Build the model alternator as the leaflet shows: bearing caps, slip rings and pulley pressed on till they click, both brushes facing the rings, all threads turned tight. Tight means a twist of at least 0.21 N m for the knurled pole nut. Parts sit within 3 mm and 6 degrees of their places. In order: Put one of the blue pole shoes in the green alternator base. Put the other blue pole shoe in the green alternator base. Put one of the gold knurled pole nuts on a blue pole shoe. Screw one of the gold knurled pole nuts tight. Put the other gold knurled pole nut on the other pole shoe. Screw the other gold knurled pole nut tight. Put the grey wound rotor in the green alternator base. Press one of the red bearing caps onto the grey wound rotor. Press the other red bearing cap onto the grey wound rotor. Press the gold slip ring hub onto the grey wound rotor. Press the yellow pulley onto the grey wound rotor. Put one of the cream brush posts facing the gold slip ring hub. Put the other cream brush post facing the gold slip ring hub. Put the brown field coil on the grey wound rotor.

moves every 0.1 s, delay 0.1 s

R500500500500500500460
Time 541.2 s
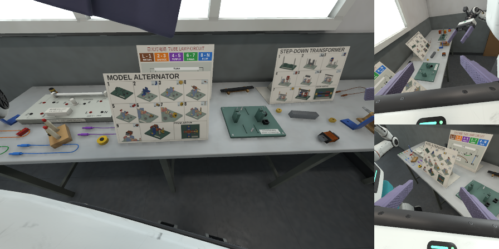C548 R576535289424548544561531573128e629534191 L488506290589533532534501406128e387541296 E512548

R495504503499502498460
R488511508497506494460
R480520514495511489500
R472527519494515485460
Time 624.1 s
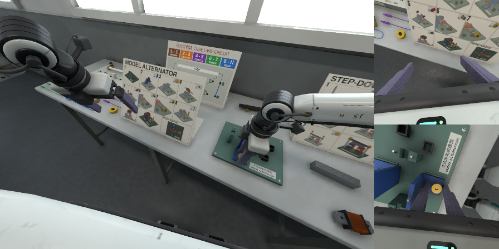C548 R550620306499600501468501405037e607525265 L431581335502591542600500496128e367537271 E512548

R500500500500466500500
R500500500500451500500
R500500500500447499500e500500500
R500501500500447499500
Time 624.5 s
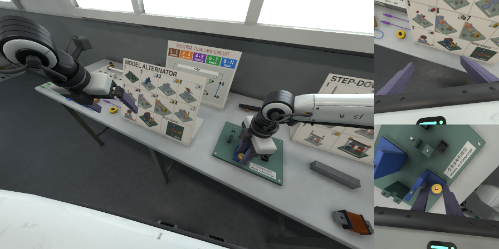C548 R550620306499600501510501401036e608526264 L431581335502591542600500496128e367537271 E512548

R500500500500447499500
R500500500500447500500
R500500500500446500500e500500500
R500500500501446500500
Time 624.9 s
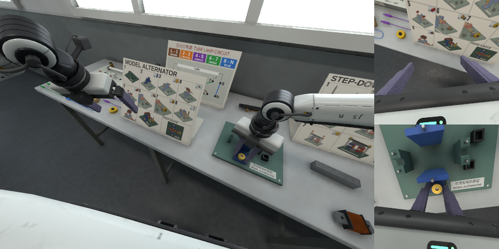C548 R550620306499600501579501438036e608527265 L431581335502591542600500496128e367537271 E512548

R500500500501447499500
R500500500500447499500
R500500500500446499500
R500500500500447500500e501499499
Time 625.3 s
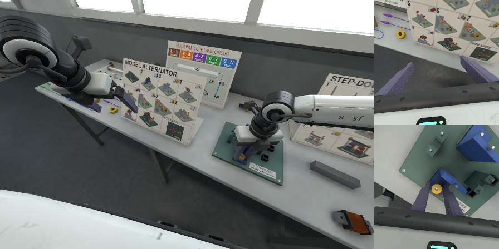C548 R550620306500600501599500514036e608528264 L431581335502591542600500496128e367537271 E512548

R500500500500447500500
R500500500500446499500
R500500500500446499500
R500500500500447499500
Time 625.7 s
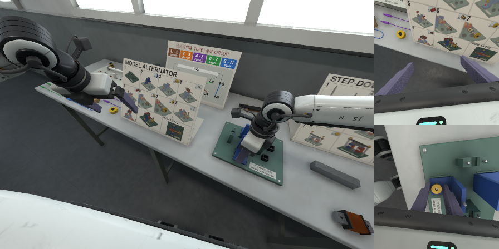C548 R550620306499600501558500581036e608528264 L431582335502591542600500496128e367537271 E512548

R500500500500447499500e500499500
R500500500500447500500
R500500500500447500500
R500500500500447499500
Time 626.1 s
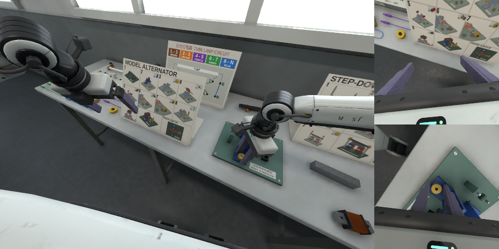C548 R550620306499600501482499598036e609529264 L431582335502591541600500496128e367537271 E512548

R500500500500446499500e500499500
R500500500500446499500
R500500500500447499500
R500500500500447499500
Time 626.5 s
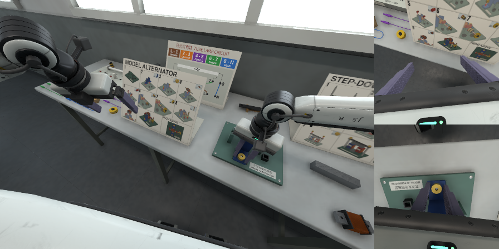C548 R550620306499600501422499563036e609529264 L431582335502591541600500496128e367537271 E512548

R500500500500447499500e500499500
R500500500500459499500
R500500500500480500500
hold
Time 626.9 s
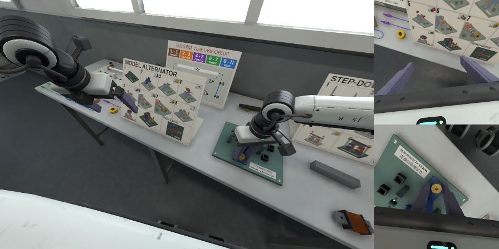C548 R550620306499600501401500485036e609529264 L431581335502591542600500496128e367537271 E512548

R500500500500500500500
hold
R500500500500500500464
hold
hold
